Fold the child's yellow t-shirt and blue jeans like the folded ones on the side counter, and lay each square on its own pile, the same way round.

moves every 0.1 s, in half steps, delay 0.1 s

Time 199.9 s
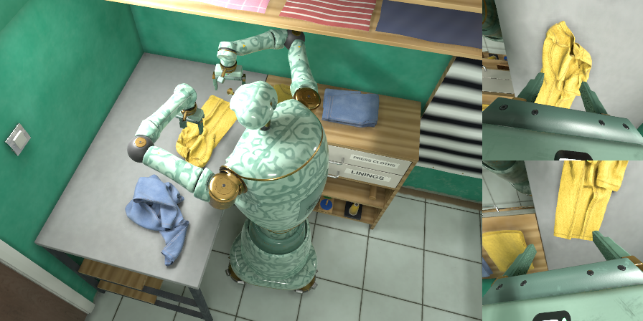C558 R483832546500600500401500512110e551783570 L442840498500600501407500537070e410780434

L495526518500500500491
L488552536500502500483
L486564541
L486562541500500500492
L486560541
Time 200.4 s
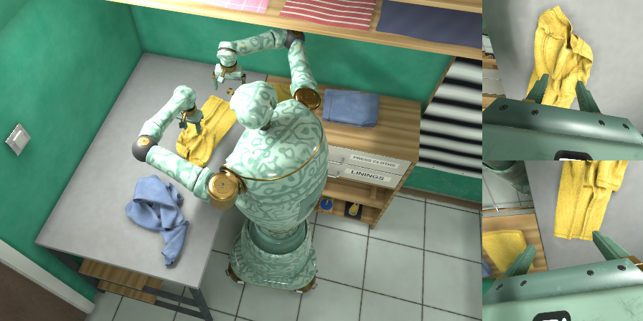C558 R483832546500600500401500512110e551783570 L439852507500600500408501538045e412790440

L486562541500500502491
L486562541
L488558539
L493538524
L498512508
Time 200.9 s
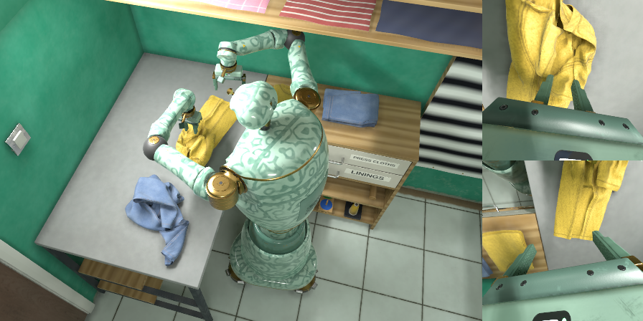C558 R483832546500600500401500512110e551783570 L436867517500600499408500538036e418801448

hold
hold
L498500504500514500500
L496498508500528500500
L494498510502534500500
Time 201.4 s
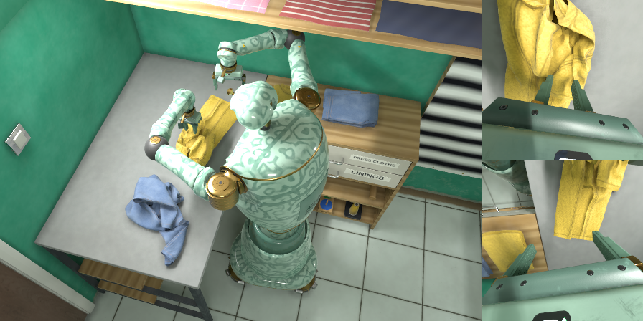C558 R483832546500600500401500512110e551783570 L435867518500600499412500547036e418802449

L495498512502534500500
L495498512500534500500
L496498510500534500500
L496498510500534500500
L494498510500534500500
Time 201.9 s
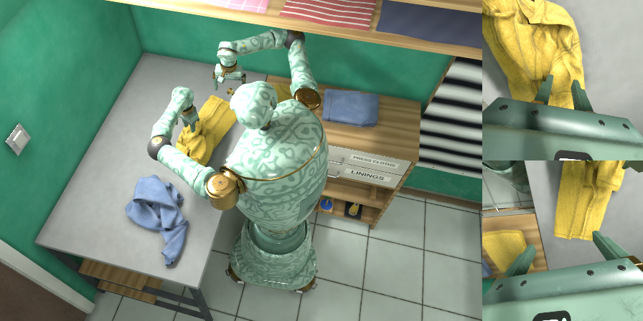C558 R483832546500600500401500512110e551783570 L434867521500600499432500573036e420804450

L494498510502532500500
L495498512502532500500
L496498510500534500500
L496498510500534500500
L496498510502534500500
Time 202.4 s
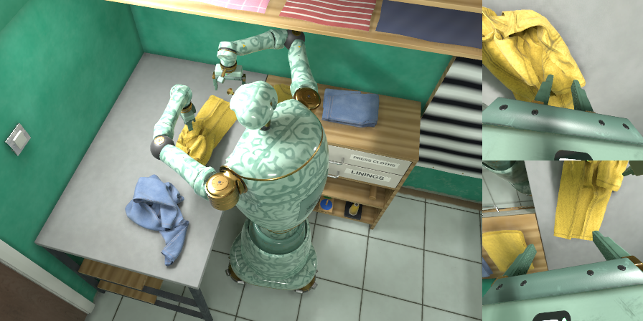C558 R483832546500600500401500512110e551783570 L432866524500600500458501591036e423806452

L496498510502532500500
L495498512500532500500
L495498512500534500500
L496498510500534500500
L494498510502532502500
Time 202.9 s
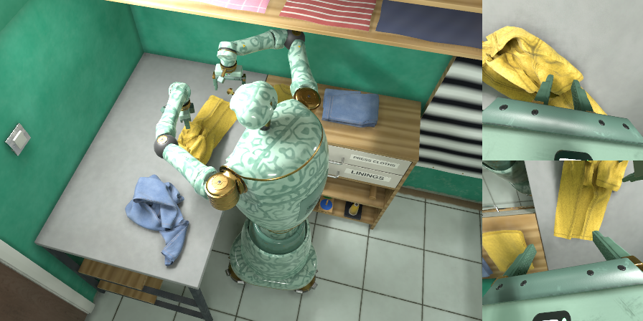C558 R483832546500600500401500512110e551783570 L430866527501600499489501599036e425808455

L494498510502532502500
L496498510500534500500
L495498512500534500500
L495498512502532500500
L496498510502534500500
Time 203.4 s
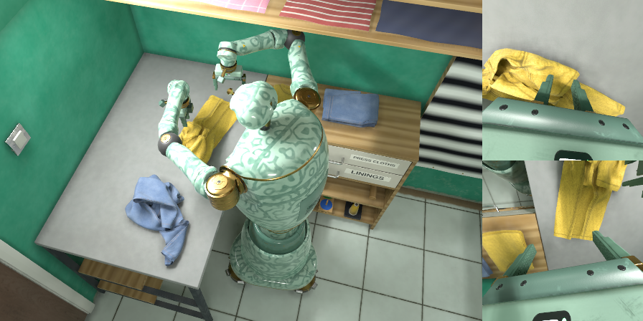C558 R483832546500600500401500512110e551783570 L429866530500600500520500598036e428809458

L496498508500532500500
L498498506500518500500
L500498502
hold
L500498498500500500500
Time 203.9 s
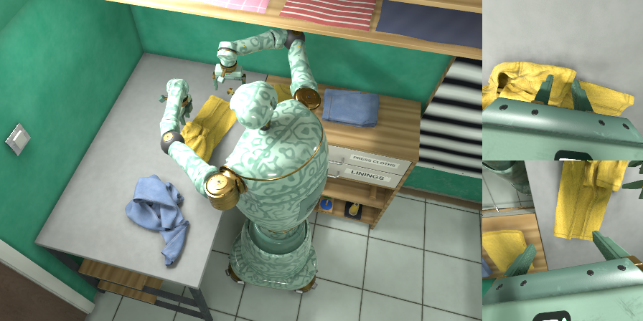C558 R483832546500600500401500512110e551783570 L428866531501600500534500594036e430809459

hold
L500502500
L498522502500498502500
L498542504500494502500
L496550506500492500500
L496548506502494500500
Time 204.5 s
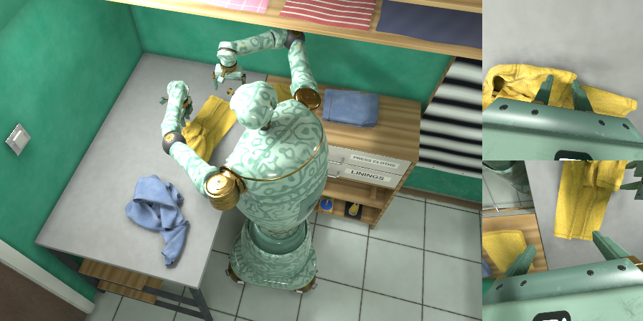C558 R483832546500600500401500512110e551783570 L428872532500600499532501595036e433813460

L498530502
hold
hold
hold
hold
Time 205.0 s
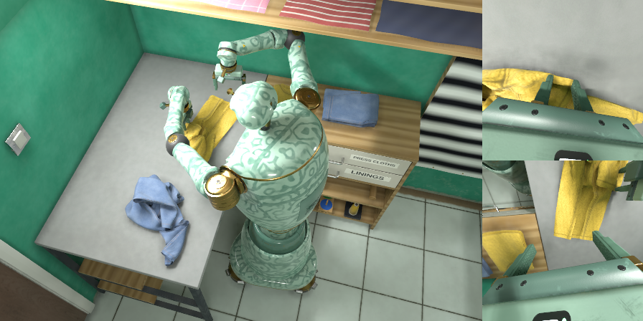C558 R483832546500600500401500512110e551783570 L427877532500600500530500595036e434815461

L502502500500498500500
L502504500
L500504500
L500504500
L502506498
L502506498500500500495
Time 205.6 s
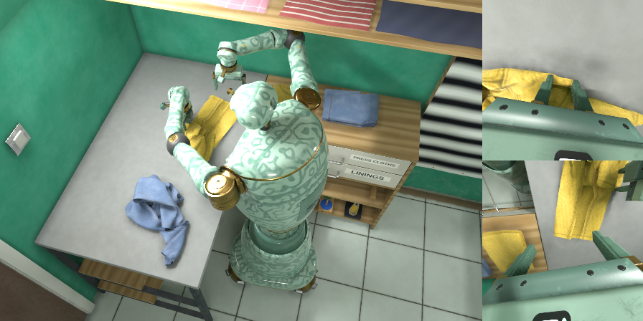C558 R483832546500600500401500512110e551783570 L427879532500600500530500596036e435815461

hold
hold
hold
L500506500500500500496
hold
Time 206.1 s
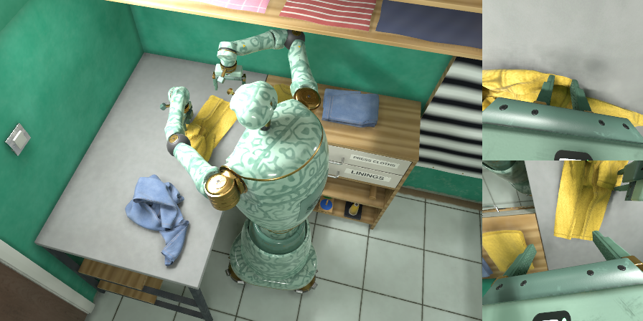C558 R483832546500600500401500512110e551783570 L427879532500600500530500595028e435815461

L502504500500500500495
hold
L500504498500500500495
hold
L500504498500500500495
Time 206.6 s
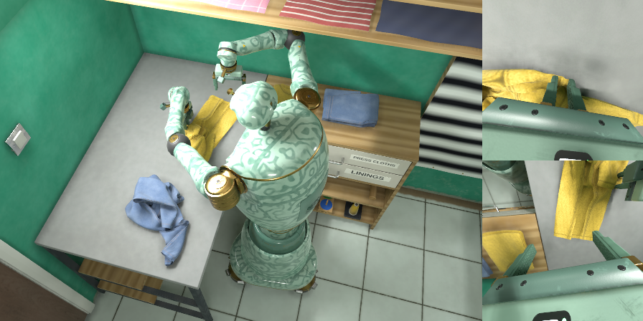C558 R483832546500600500401500512110e551783570 L427879532500600500530500595019e435815461

hold
L500506500500500500496
hold
hold
hold
L500504498500500502494
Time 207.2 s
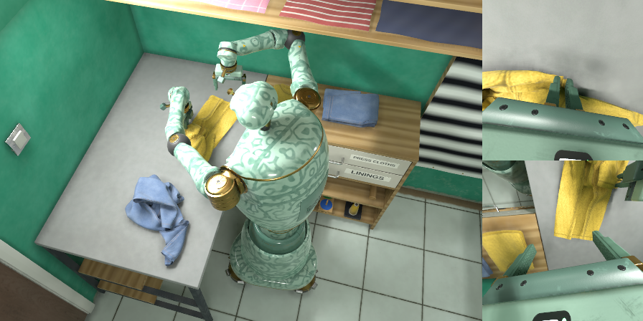C558 R483832546500600500401500512110e551783570 L427879532500600500530500595012e435815461

L500504498500500502494
L500506498500500500500
hold
hold
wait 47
L494488498500494502500
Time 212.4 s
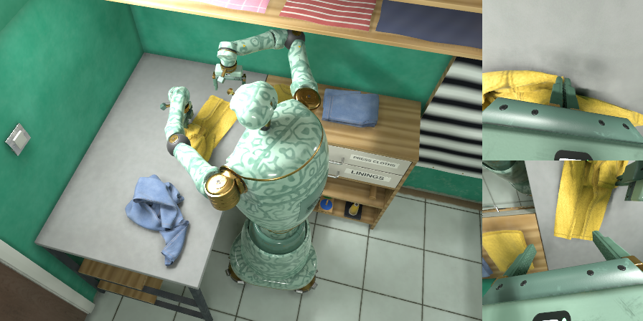C558 R483832546500600500401500512110e551783570 L427879532500600500530500595003e435815461

L488478497502488504500
L484472497502484506500
L484468497502484506500
L486464499502484506500
L484468497502484504500
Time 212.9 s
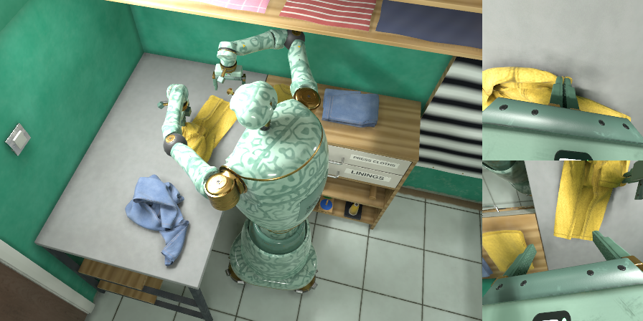C558 R483832546500600500401500512110e551783570 L424872532495600502518499598003e431812459

L478476495504484506500
L470484493506482506500
L468488491506482506500
L466488490506482508500
L466488490506482508500
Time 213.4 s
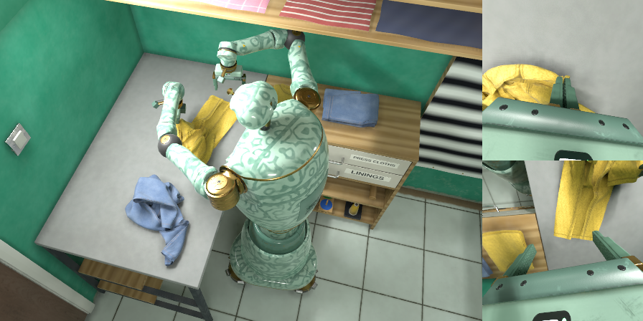C558 R483832546500600500401500512110e551783570 L417867531489599505502496600003e426809455

L468488491508482506500
L466488490508482506500
L466488490506482508500
L468488491506482508500
L470488491506482508500
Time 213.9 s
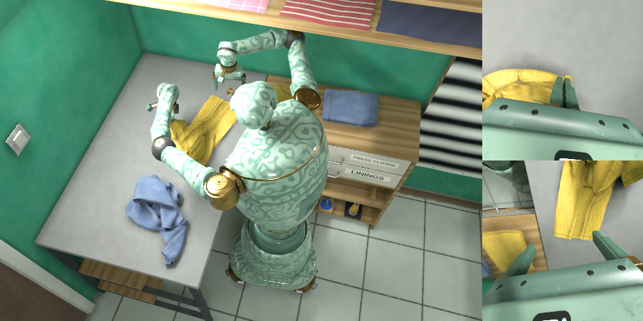C558 R483832546500600500401500512110e551783570 L407864528481598508485489598003e422808451

L469494487508482506500
L469498483510482506500
L471502481510480506500
L471500481510480504500
L473500483508482504500e483494477
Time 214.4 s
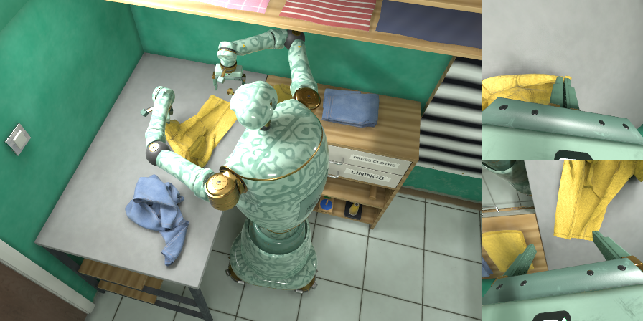C558 R483832546500600500401500512110e551783570 L399863524473596512469480593003e417808445

L471502481508482506500
L471500481510480506500
L471500481510480506500
L471502481510480506500
L473502483508482504500
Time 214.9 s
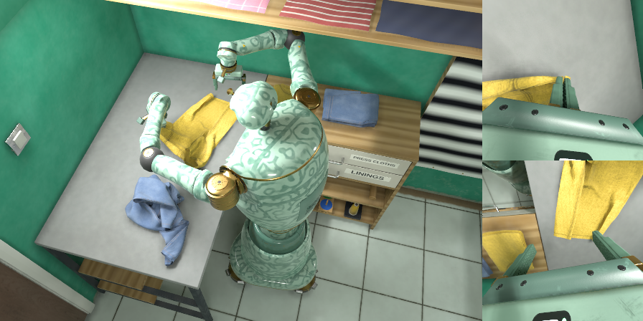C558 R483832546500600500401500512110e551783570 L391863519465593514454470584003e412808439

L484500489506490502500
L494498496
hold
hold
hold
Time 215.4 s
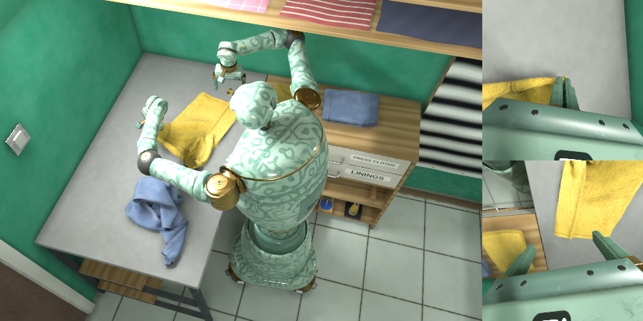C558 R483832546500600500401500512110e551783570 L388864517463592515450466580003e411808437

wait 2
R479502469498504502500
R459504438494508502500
R449504426492508502500
R449504428492508502500
R451506428492508502500
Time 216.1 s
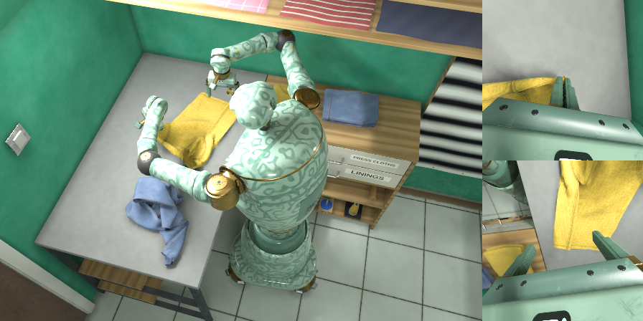C558 R473833532499600495402500518110e537784568 L387864517463592515450466580003e411808437

R451504428492508504500
R449504428492508504500
R449504428490508504500
R451506428490510504500
R451504430492510504500
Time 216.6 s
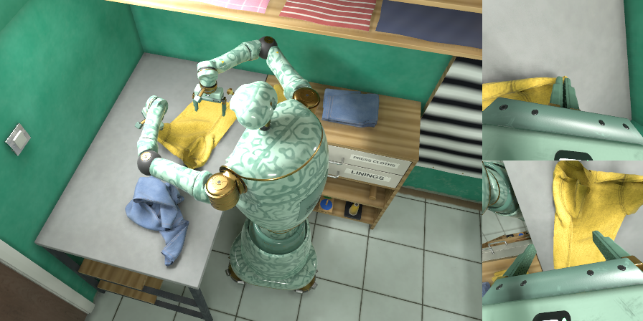C558 R459834512496599487404500526110e519788562 L388864517463592515450466580003e412808437

R449504430492508504500
R449504428492508504500
R451504428492508502500
R451504430492508504500e446522455
R449504430492508504500
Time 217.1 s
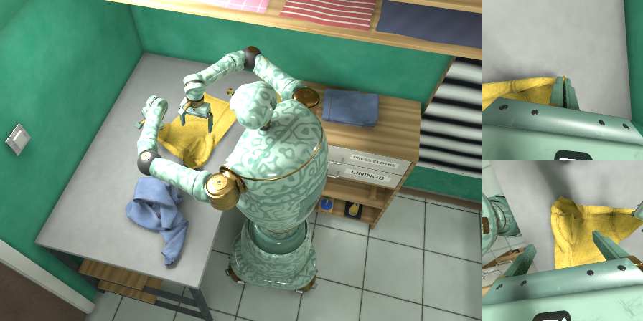C558 R445836493493598481406500534110e503792550 L388864517463592515450466580003e412808437

R455504434492508504500
R472502459
R491500488498502502500
hold
L502498500
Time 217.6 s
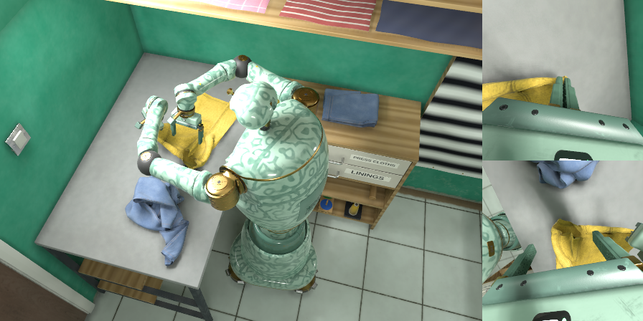C558 R439836484491597477407500538110e497794544 L388864517463592515450466580003e412808437

hold
hold
R500510508508488502489
R497520516514476507477
R495522520518472507500
R495522522518472507489
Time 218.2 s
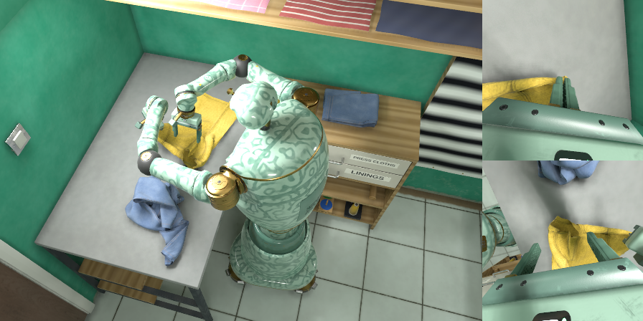C558 R438839486490598483404495527087e497793544 L388864517463592515450466580003e412808437

R497522520516472507500
R497522520516472507488
R495522522518472507500
R495522520516472507489
R495522520516472509500
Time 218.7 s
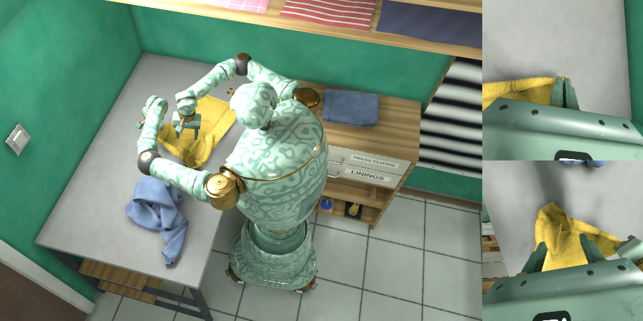C558 R437846492487599495401487499053e497791544 L388864517463592515450466580003e412808437

R495522520516472509488
R495522520516472507500
R495522520518472507489
R495520520518472507500
R493520520516472507494
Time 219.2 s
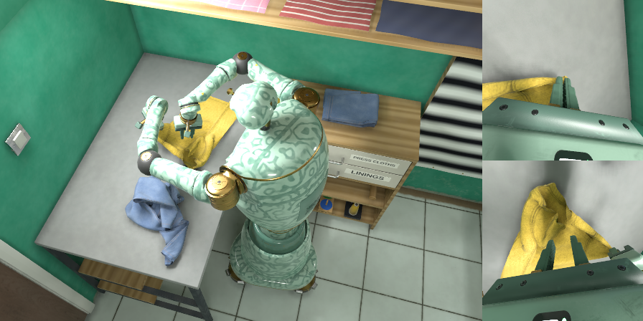C558 R435852498480598506406483470030e498790545 L388864517463592515450466580003e412808437

R489522516514472507500e500510502
R485526513514472505494
R483526513514470505500
R483526513514468505494
R485526513514470505500
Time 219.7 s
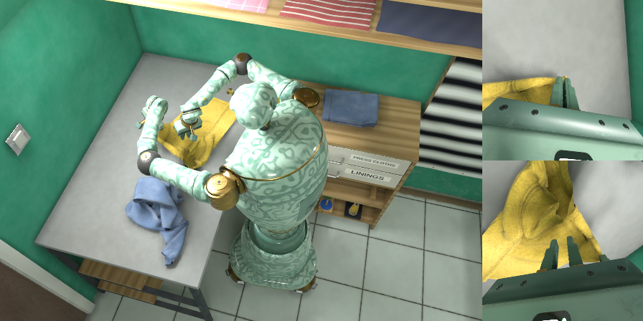C558 R432859502473596512419484443012e498792545 L388864517463592515450466580003e411808437

R485526513514470505496
R483526513514470505500
R483526511512472505494
R483526511512470505500
R483524511512472505500
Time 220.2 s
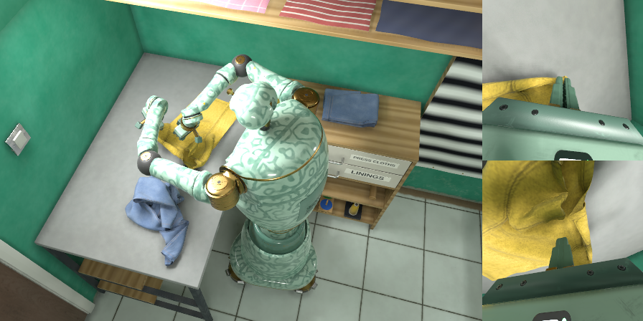C558 R427867506466593515439490421000e497794544 L388864517463592515450466580003e411808437

R490524508508484504500
R496524500
R496522498
R496522498500500500500
R496524498
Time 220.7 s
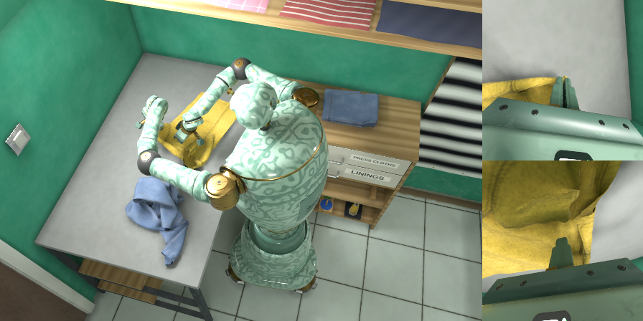C558 R424874507462591515448493415000e496798543 L388864517463592515450466580003e411808437

R496522496
R495512488
R491504478
R489500471
R489498471
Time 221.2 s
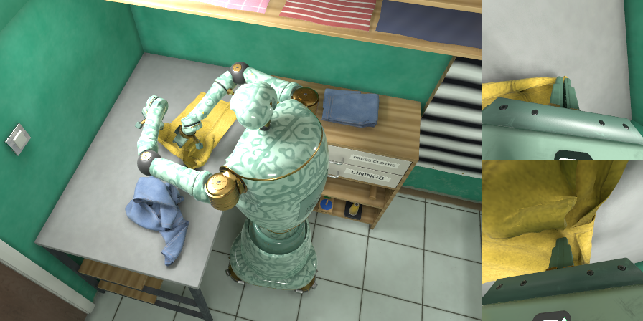C558 R422878504462591515448493415000e493801539 L388864517463592515450466580003e411808437

R489498471
R489498471
R489500471
R489500473
R489498473e489510479
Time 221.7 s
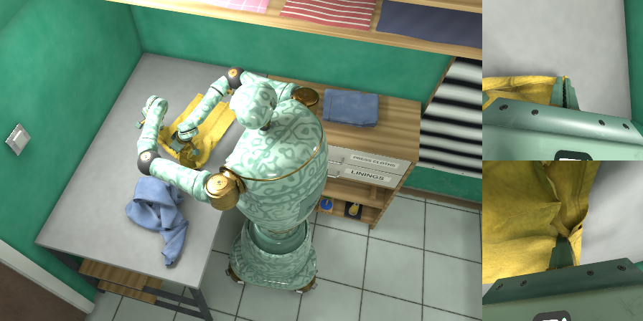C558 R419878496462591515448493415000e489802533 L388864517463592515450466580003e411808437

R489498471
R489500469
R489500469
R489500471
R489498471
